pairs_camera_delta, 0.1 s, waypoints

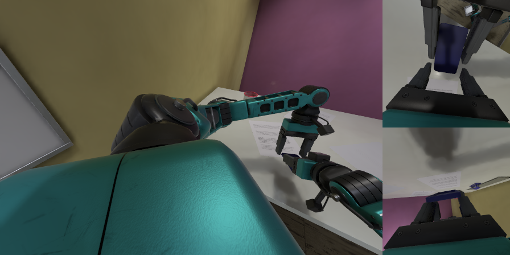R 366 112 460, 21 -5 98, -97 -10 21, 54. L 375 92 501, -1 91 41, -97 -10 21, 70. Camera 489, 0 -79 -61

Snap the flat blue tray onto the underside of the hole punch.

R: position x=+0 y=+0 z=-1 rotation rx=-0.3 ry=+0.2 rz=+0.5 grip=-10 | L: position x=+1 y=-22 z=+17 rotation rx=+0.0 ry=+0.3 rz=-0.3 grip=+16
